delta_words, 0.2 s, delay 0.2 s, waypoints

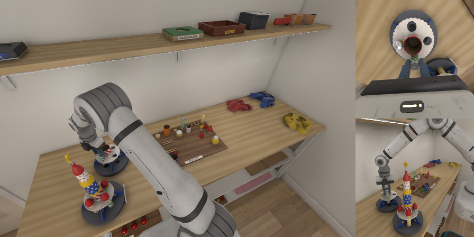R -415 657 470, 0 100 0, 93 0 -36, 23. Camera 1586, 0 66 75, 100 0 0

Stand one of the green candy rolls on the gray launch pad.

R down 31 tipaway 0 close 5
